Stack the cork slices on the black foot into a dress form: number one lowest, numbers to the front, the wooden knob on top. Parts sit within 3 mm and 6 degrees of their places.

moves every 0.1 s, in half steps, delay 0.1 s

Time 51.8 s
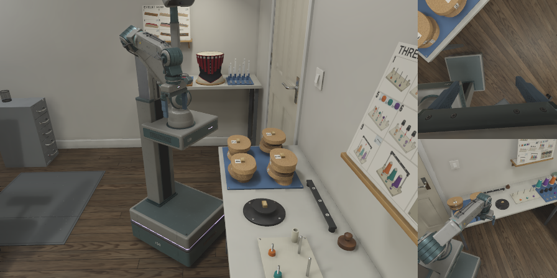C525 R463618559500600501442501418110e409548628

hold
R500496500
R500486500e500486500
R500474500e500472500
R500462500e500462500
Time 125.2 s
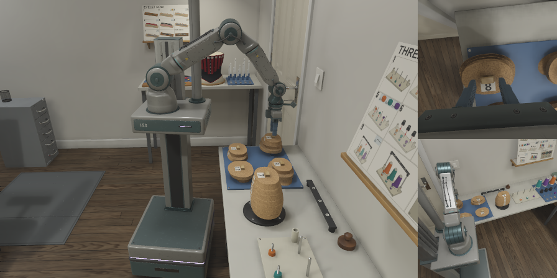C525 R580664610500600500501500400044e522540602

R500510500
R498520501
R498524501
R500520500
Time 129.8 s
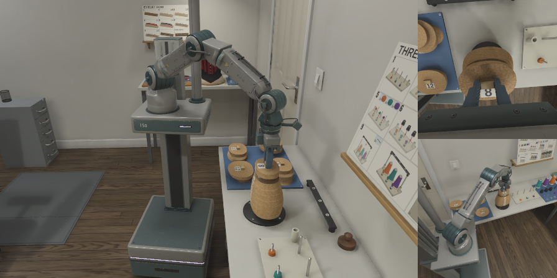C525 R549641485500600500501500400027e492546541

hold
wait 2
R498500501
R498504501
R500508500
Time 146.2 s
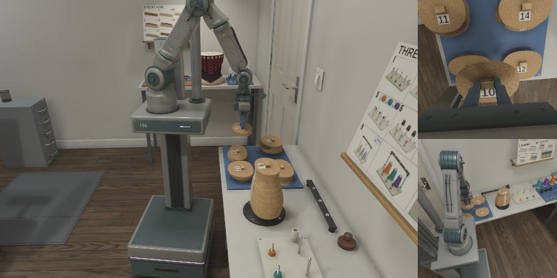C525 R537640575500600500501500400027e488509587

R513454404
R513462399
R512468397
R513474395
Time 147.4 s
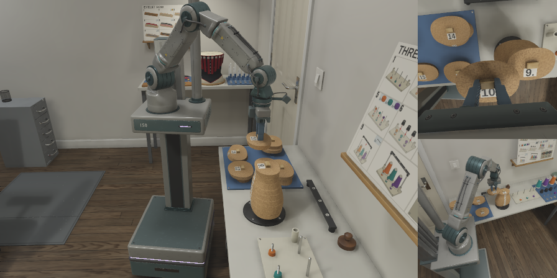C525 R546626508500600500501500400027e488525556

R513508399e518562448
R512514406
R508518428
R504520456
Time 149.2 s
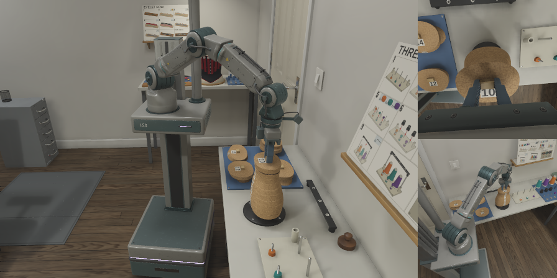C525 R550635485500600500501500400027e493543543

hold
hold
R500502500502500499517
hold
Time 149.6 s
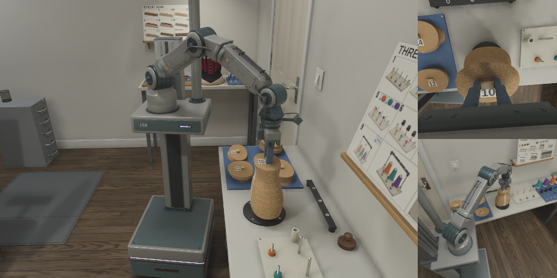C525 R549635486500600500501500400041e493543543

R500500500500500500500
hold
R500494500
R500482500
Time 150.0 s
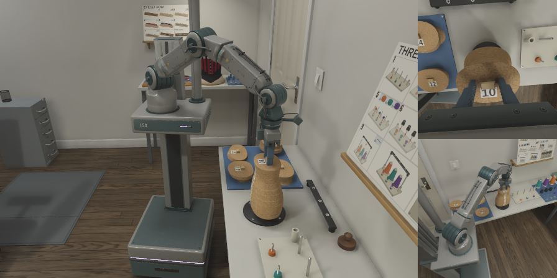C525 R549635486500600500501500400044e493543543

R500468504
R501456513
R508460532
R515476557
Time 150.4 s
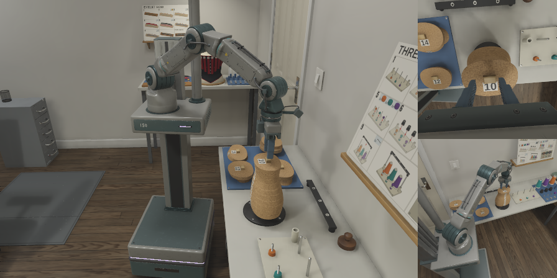C525 R550627489500600500501500400044e491538546

R520494581
R524502595
R525508601
R524514604
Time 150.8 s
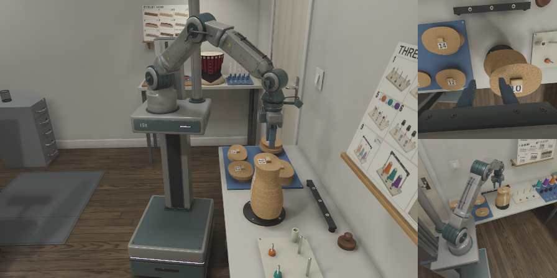C525 R555627508500600500501500400044e493529556

R523518602
R525520601
R525524601
R524526599
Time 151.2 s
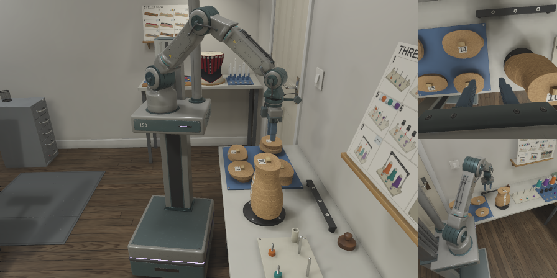C525 R560632530500600500501500400044e496525565

R524528599
R524528599e528498546
R524530599e531500547
R525532596
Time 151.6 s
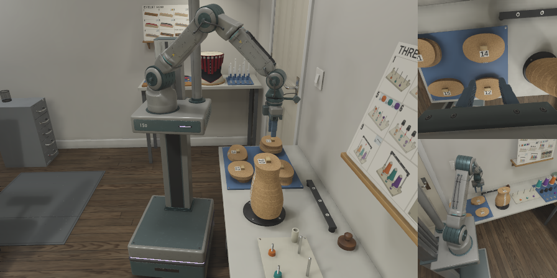C525 R565638551500600500501500400044e502524575

R522534596
R523536597
R523536597
R522538596
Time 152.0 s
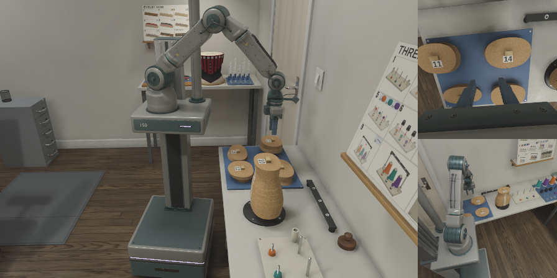C525 R571646572500600500501500400044e509526584

R524538595
R522542596
R523544593
R522548591
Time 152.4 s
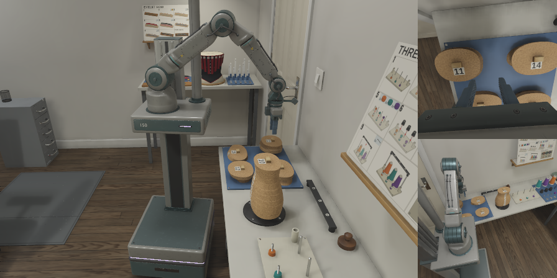C525 R575655593500600500501500400044e516532595

R521550583
R516552572
R511548552
R507536530
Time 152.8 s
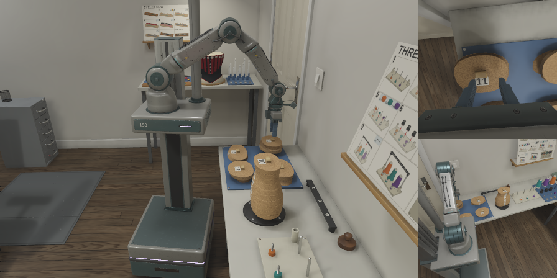C525 R579666608500600500501500400044e523540604

R503522512
hold
hold
hold
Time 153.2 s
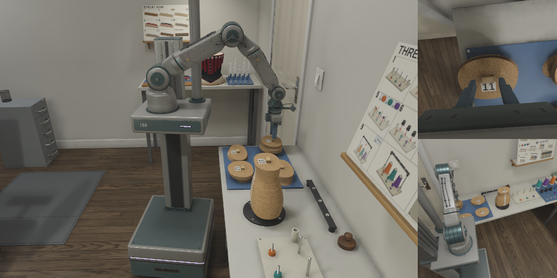C525 R580669610500600500501500400044e524543605

hold
R500504500
R500510500
R500518500
R500524500
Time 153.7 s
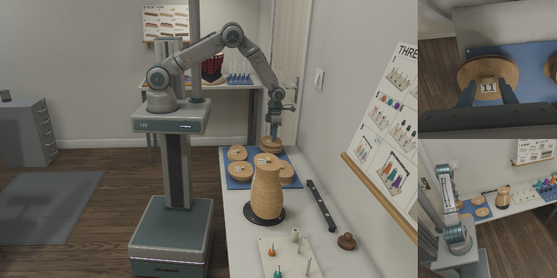C525 R580671610500600500501500400044e525544604

R499520498
R499514498
R500506500
hold
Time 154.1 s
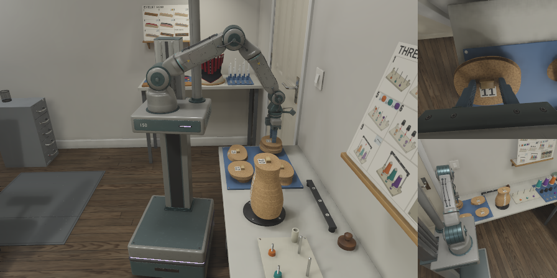C525 R580674610500600500501500400044e526547604

hold
R500500500500500500495
hold
R500500500500500500480
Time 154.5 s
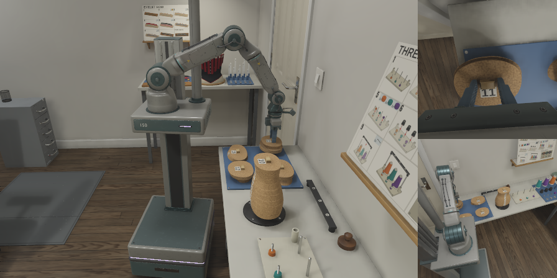C525 R580675610500600500501500400039e526547605

hold
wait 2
R499496498
R499486498
R500470500
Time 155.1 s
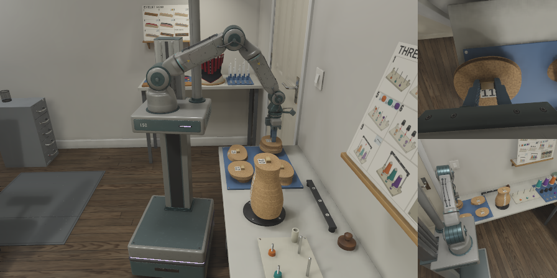C525 R580673609500600500501500400027e526546604

R499442498
R497420493
R494404478
R489402463e453438484
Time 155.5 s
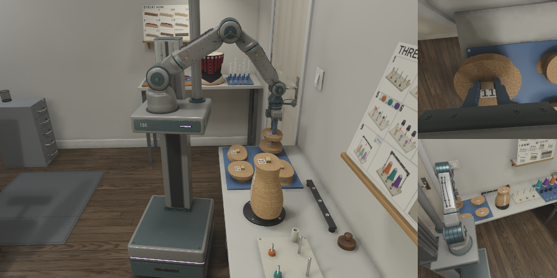C525 R579658607501600500501500400027e519535603

R486406447
R484412437
R481422425
R479434417
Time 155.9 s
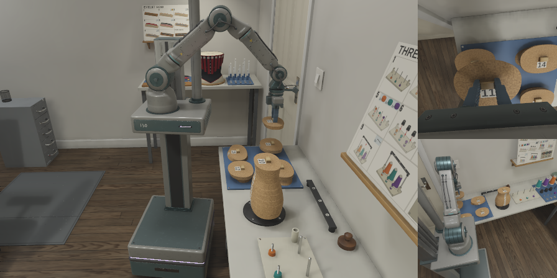C525 R576639594500600500501500400027e509524596

R478444409
R477452403
R475462399
R475468399
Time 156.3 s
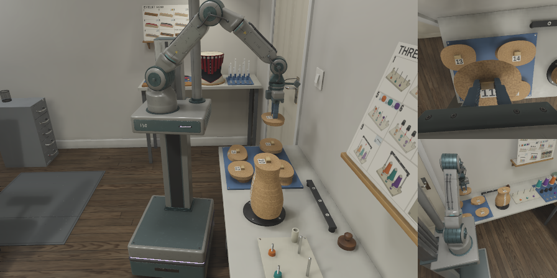C525 R571628574500600500501500400027e501519587

R474476397
R474480395
R474482395
R474486395e487506462
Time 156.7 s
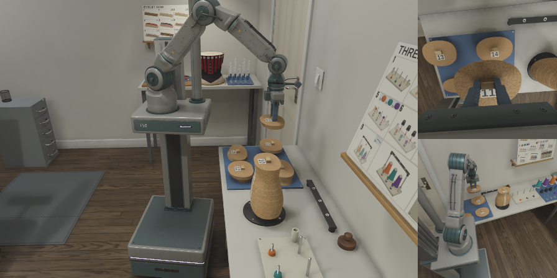C525 R565624551500600500501500400027e496518578

R473488394
R473492394
R473494394
R473496394
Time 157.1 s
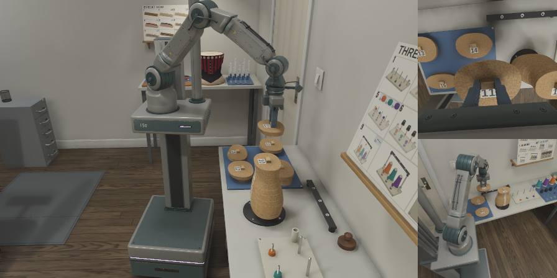C525 R560622528500600500501500400027e494521568

R473498394
R475500393
R473502394
R474506395
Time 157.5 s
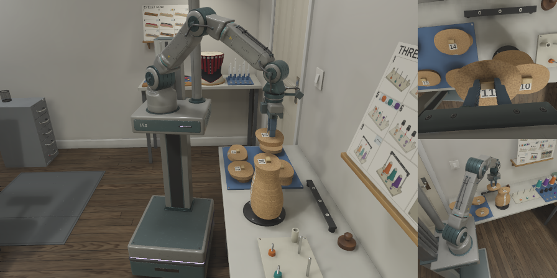C525 R554622505500600500501500400027e492528556

R475512404
R478516415
R484518441
R492518468
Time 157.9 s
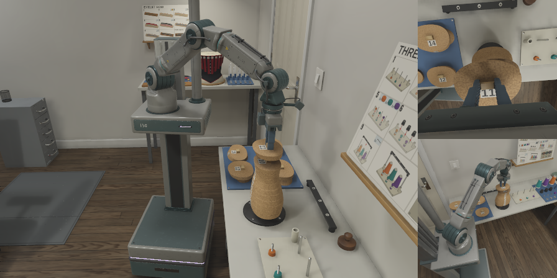C525 R550625487500600501501501400027e492538546

R497510488
hold
hold
R500500500
hold
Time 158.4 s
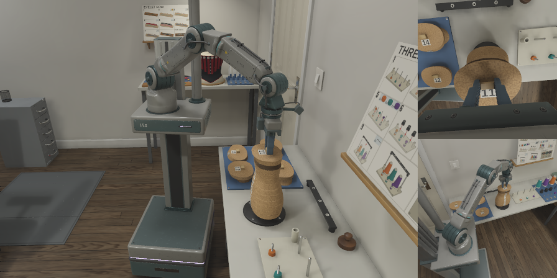C525 R549626486500600500501500400027e492539545

R500504500
R501508502
R501512502
R500512500
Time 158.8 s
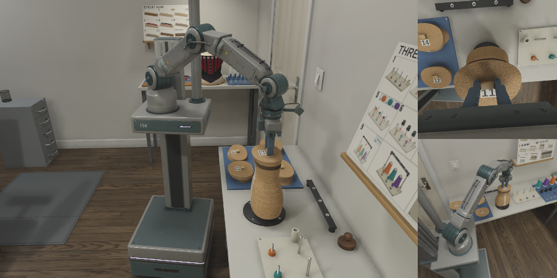C525 R550627486500600500501500400027e492540545

R498510501
R498510501
R500508500
R500508500
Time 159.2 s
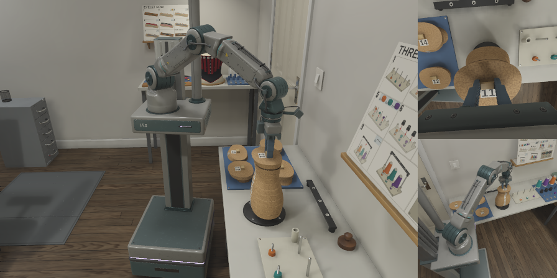C525 R549630486500600500501500400027e492541545

hold
hold
R500502500500500500517
hold
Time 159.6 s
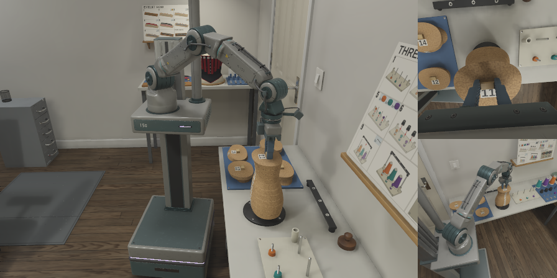C525 R550630486500600500501500400027e492541545

hold
hold
R500494500
R500482500
